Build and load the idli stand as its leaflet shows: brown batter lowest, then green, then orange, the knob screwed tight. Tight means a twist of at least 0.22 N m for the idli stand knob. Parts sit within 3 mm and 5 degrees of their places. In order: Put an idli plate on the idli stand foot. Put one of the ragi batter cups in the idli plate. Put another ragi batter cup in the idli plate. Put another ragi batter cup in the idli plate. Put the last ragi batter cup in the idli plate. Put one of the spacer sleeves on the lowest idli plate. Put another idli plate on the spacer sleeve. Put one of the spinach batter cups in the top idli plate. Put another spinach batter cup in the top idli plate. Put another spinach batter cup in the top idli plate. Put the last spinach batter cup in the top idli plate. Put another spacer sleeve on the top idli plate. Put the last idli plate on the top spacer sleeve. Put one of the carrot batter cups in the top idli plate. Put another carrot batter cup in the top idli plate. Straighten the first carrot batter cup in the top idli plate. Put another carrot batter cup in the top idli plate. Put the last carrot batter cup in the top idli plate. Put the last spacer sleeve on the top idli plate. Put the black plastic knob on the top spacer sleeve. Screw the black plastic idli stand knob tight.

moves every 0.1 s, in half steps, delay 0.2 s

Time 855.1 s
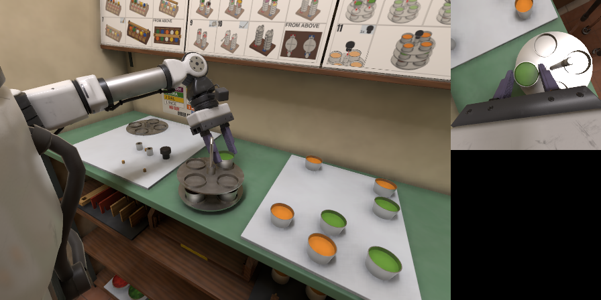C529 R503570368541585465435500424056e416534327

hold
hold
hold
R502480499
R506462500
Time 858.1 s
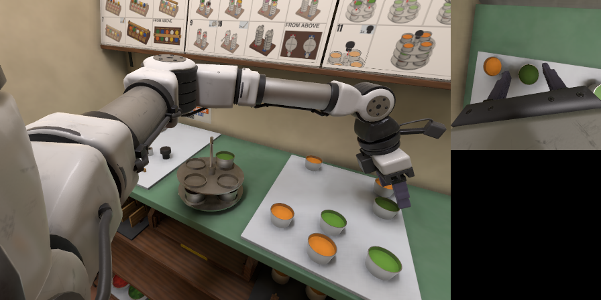C529 R598575344552585492485500401066e477521345

R499516498
R497532497
R497536499
R498530501
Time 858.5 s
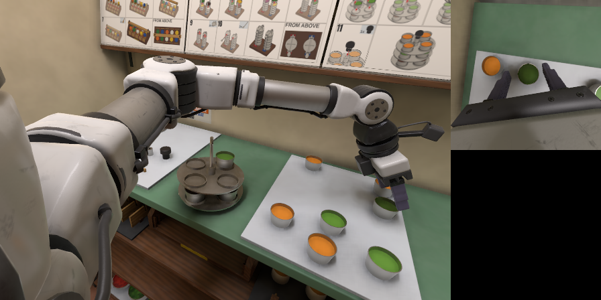C529 R598578344552585492485500401066e477522345

R500520500
R500512500
R500504500
hold
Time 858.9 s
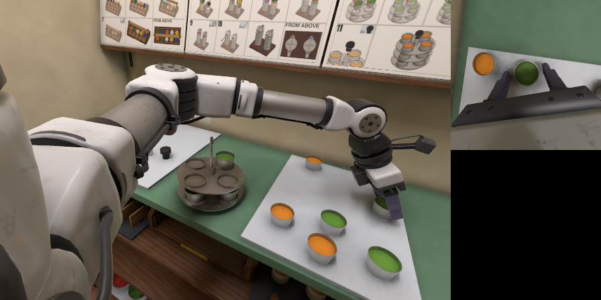C529 R597583344552585492485500401066e477525345

R500500500500500500475
hold
R500500500
hold
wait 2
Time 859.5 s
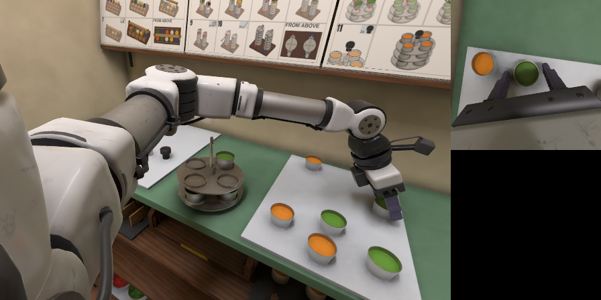C529 R597583344552585492485500401052e477525345

hold
hold
R496478502
R487458505
R460454514500498500500
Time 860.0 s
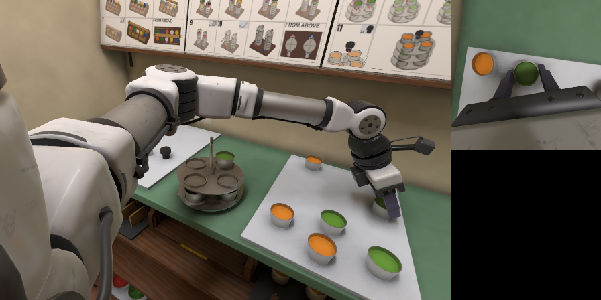C529 R597582344552585492485500401051e477524345

R431462526500496500500
R407466536500494500500
R391470540500492500500
R386470542500492500500
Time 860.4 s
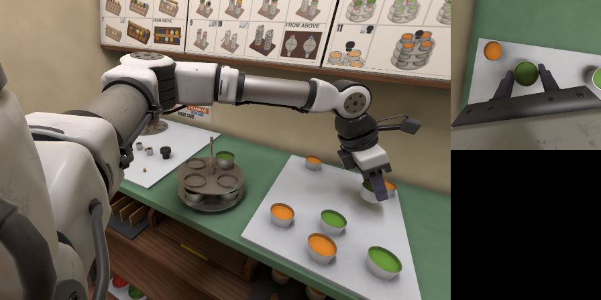C529 R583573349553585494488500401051e463519345

R384474543498492501500
R384476543498492501500
R384478543500492500500
R383478541500492500500
